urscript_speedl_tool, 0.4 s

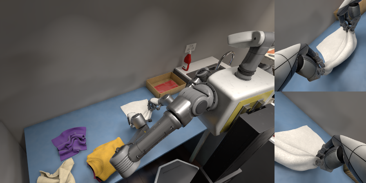R 173 1006 933, -5 100 6, -65 -8 75, 1, tips 18 46 133, 25 64 136, 6 63 136, -11 55 131. L 25 985 763, -3 100 9, 34 9 -94, 0, tips 18 -47 132, 25 -62 135, 7 -61 134, -11 -58 132. Base. Camera 1081, 4 66 75, 100 -5 0

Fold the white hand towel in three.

speedl(in_tool([0.013, -0.080, 0.052, 0.03, 0.00, -0.02]), a=5) # right
rq_move(255) # right
set_thumb([0.000, 0.000, 0.000]) # right
set_index([0.000, 0.000, 0.000]) # right
set_middle([0.000, 0.000, 0.000]) # right
set_ring([0.000, 0.000, 0.000]) # right
speedl(in_tool([0.016, 0.086, 0.077, -0.03, -0.01, 0.00]), a=5) # left
rq_move(255) # left
set_thumb([0.000, 0.000, 0.000]) # left
set_index([0.000, 0.000, 0.000]) # left
set_middle([0.000, 0.000, 0.000]) # left
set_ring([0.000, 0.000, 0.000]) # left
set_base([0.000, 0.000, 0.000])
